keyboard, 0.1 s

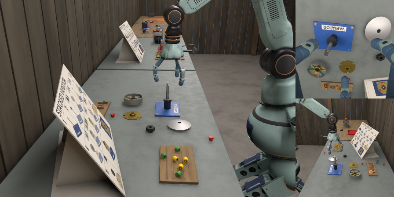R 99 347 1106, 0 100 1, -46 1 -89, 106, tips 0 -61 146, 53 31 147, -53 31 147. Base. Camera 512, 0 37 93, 100 0 0

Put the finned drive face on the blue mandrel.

> d5 f11 s23
